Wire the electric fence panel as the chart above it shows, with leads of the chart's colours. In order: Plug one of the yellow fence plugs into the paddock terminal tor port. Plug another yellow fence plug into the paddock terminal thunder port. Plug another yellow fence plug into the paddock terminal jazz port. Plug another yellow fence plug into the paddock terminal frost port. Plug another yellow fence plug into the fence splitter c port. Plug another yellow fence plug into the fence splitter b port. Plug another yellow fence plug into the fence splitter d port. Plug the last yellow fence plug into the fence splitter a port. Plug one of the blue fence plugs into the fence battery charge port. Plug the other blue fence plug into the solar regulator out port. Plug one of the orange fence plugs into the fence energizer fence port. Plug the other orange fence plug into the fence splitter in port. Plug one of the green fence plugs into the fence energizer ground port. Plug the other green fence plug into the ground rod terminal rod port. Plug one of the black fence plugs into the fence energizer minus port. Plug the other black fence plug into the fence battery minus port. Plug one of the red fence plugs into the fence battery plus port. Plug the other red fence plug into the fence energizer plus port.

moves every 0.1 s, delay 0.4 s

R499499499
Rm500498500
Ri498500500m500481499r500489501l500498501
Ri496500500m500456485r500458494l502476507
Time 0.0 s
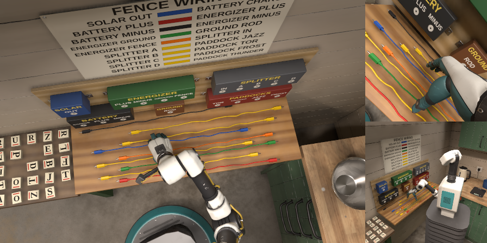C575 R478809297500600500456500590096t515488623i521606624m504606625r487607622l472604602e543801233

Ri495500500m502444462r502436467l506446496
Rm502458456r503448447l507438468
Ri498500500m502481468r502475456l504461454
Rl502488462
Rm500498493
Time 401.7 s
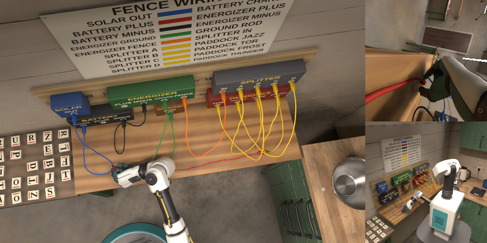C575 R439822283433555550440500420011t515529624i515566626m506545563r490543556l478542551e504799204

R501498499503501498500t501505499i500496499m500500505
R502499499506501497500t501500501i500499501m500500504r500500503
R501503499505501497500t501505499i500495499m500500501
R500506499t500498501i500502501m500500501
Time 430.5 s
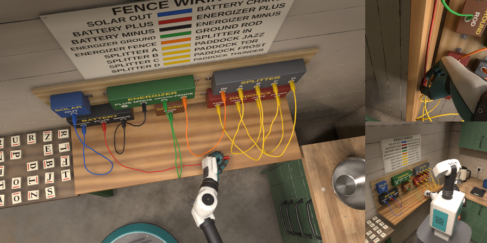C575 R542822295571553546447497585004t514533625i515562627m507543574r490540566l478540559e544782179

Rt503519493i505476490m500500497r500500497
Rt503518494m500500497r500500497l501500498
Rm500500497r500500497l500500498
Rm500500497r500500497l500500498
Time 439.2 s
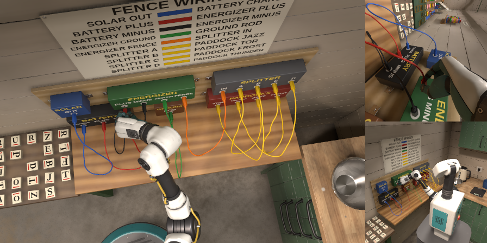C575 R455763320476559577404499471001t515537624i516560626m507545562r490543556l478542551e503781233

Rt501518493i503481493
Rt502519492i504479492
Rt502523491i504476490
R498499505t504533483i507466482m500500501
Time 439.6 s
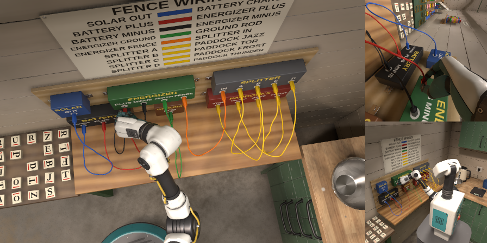C575 R455763321476559577404499471000t515537624i515560626m507545562r490543556l478542551e503781233

R497499508t504534481i505464480
R496499508
R497499509
R497499510
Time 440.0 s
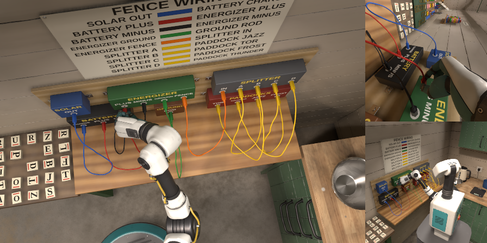C575 R455763321477559577404499471000t516538624i519560626m507545562r490543556l478542551e503780233

R497499510
R498499508
R498499508501501500500
hold
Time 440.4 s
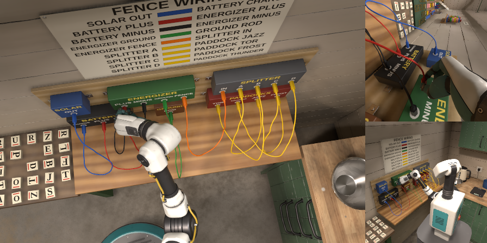C575 R454763323476559577404499471000t516539623i516560626m507545563r490543556l478542551e501779235

hold
R498499504t503530485i506466482m500500499
R498499501t502523491i505473488
R499499500t501518493i503478491
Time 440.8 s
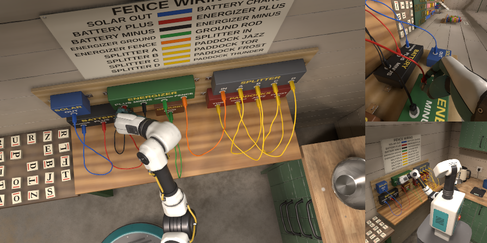C575 R454762323477559577404500471000t516539623i516560626m507545563r490543556l478542551e500779235

R499499499t501515495i503482493
R499499499t501513496i503485495
R499499498t500511496i502487495
Rt500510497i502489497
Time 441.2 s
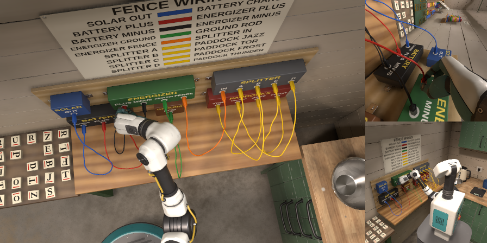C575 R454763323477559578404500471000t516538624i516559626m507545562r490543556l478542551e501780234

Rt500508497i501491497
Rt500505499i501495499m500500501l501500501
Rt500504499m499499503r500499502l501499502
Rm499499504r500499503l501499503
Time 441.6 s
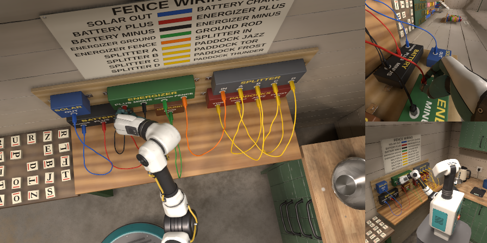C575 R454763323477558578404500472000t516537624i516559626m507545562r490543556l478542551e502780234

Rt501505498m500499504
Rr500499502l500499502
hold
Rt500503499i500497499
R499498500t500500501i500501500m499500499r500501499l500501499
Rt500498500i500502500
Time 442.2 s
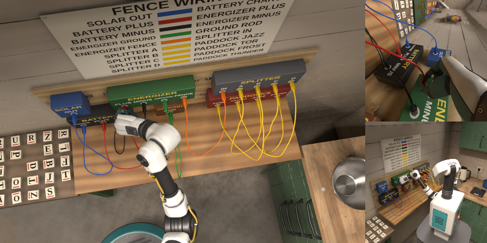C575 R454763323477558578404500472001t515536624i516560626m507544567r490541560l478540554e502780234

R499498501t500496500i500504500
Rt500491500i499507500m500500502r500499501l500500501
R499498499i499506499r500498503
R499492492t500490500i500508499r500499504l501498503
R500483482500499500500t500491500i500508500m500500502r500499505l501498503
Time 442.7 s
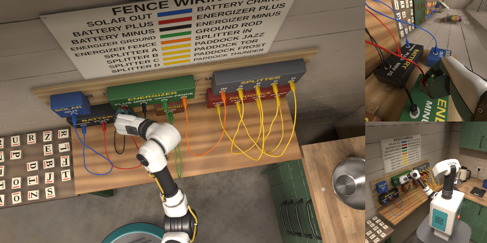C575 R454763323477559578404500472004t515534624i516562626m506544566r490542559l478541553e501780234

R501476472499496501500i500506500m500500502l501499504
R500474464499493501500m500500505l500500503
R499475459499490502500r500500502l500500502
R498476458498488503500
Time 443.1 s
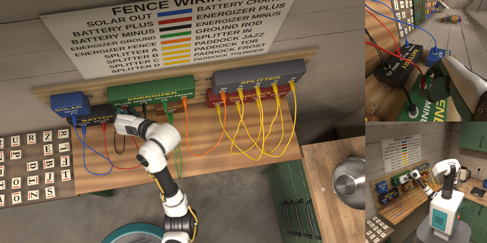C575 R454760321477559578404500471019t515523624i515571625m506544569r490541563l479539556e503780234

R497478458497487505500m500500502
R496480459497487506500m500500501
R496482459496486507500
R496483460495485508500
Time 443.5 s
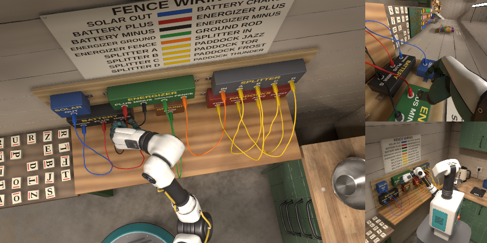C575 R455750305466559573409497460025t515519624i515575625m506543573r490540566l479539559e517775231

R497487469496488507500
R498493484
hold
hold
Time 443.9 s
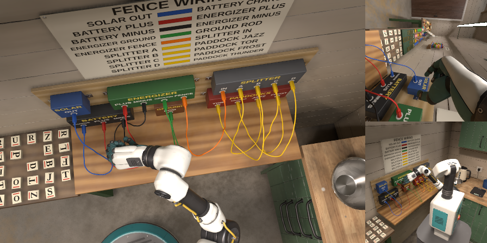C575 R453743288447559561419486443025t515519624i515575625m506543574r490540566l479539559e537764226

R498498501500499500500
R498498500
hold
hold
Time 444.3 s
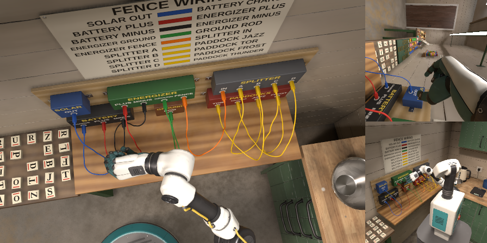C575 R453742283442558558422482440025t515519624i515575625m506543574r490540566l479539559e541760224

hold
hold
hold
hold
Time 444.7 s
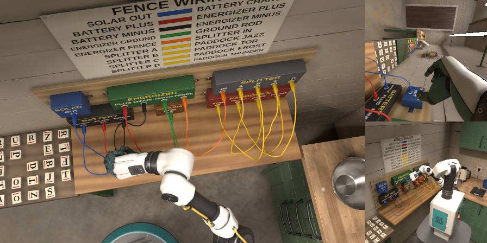C575 R453741284442558557423482439025t515519624i515575625m506543574r490540566l479539559e541760224

hold
hold
hold
hold
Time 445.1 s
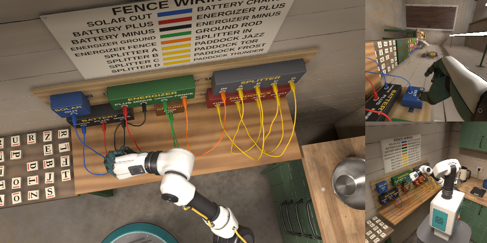C575 R453741284442558557423482439025t515519624i515575625m506543574r490540566l479539559e541760224

hold
hold
hold
hold
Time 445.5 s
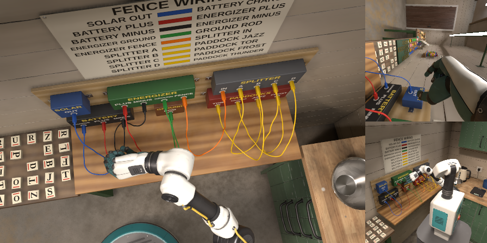C575 R453741284442558557423482439025t515519624i515575625m506543574r490540566l479539559e541760224

done
